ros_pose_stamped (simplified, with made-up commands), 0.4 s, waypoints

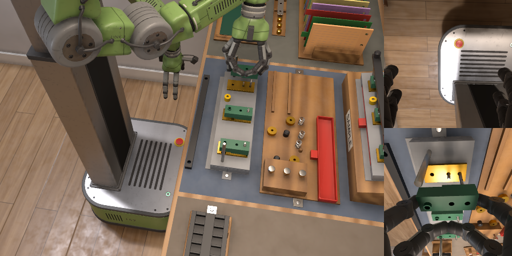R 377 -36 930, 1 -41 -91, 100 0 1, 67, tips 18 -41 146, 18 41 146, -18 5 139, -18 -6 139. L 126 180 602, 0 0 -100, 0 -100 0, 126, tips 18 74 147, 18 -74 147, -18 -74 147, -18 74 147. Base. Camera 357 -750 1692, -10 55 -83, 99 17 -1
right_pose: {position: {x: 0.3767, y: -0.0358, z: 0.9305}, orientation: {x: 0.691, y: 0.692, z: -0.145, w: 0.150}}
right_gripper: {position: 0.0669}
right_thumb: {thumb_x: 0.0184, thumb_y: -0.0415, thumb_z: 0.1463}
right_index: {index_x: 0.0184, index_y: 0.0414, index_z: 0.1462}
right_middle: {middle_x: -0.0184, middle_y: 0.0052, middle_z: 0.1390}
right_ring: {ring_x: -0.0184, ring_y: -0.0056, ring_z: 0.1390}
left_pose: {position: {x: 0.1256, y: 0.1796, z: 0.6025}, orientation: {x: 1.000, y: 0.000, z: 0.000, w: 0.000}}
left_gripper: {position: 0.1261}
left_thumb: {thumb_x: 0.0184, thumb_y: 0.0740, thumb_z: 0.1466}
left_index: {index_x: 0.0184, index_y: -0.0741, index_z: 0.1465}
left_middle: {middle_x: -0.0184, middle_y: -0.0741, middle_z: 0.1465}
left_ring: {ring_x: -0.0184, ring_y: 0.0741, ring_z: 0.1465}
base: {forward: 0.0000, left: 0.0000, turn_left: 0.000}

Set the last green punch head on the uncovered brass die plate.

right_pose: {position: {x: 0.3744, y: -0.0342, z: 0.9245}, orientation: {x: 0.691, y: 0.692, z: -0.149, w: 0.147}}
right_gripper: {position: 0.0525}
right_thumb: {thumb_x: 0.0184, thumb_y: -0.0039, thumb_z: 0.1354}
right_index: {index_x: 0.0184, index_y: -0.0098, index_z: 0.1273}
right_middle: {middle_x: -0.0184, middle_y: -0.0069, middle_z: 0.1323}
right_ring: {ring_x: -0.0184, ring_y: 0.0078, ring_z: 0.1316}
left_pose: {position: {x: 0.1264, y: 0.1793, z: 0.6018}, orientation: {x: 1.000, y: 0.000, z: 0.000, w: 0.000}}
base: {forward: -0.0001, left: 0.0000, turn_left: 0.000}
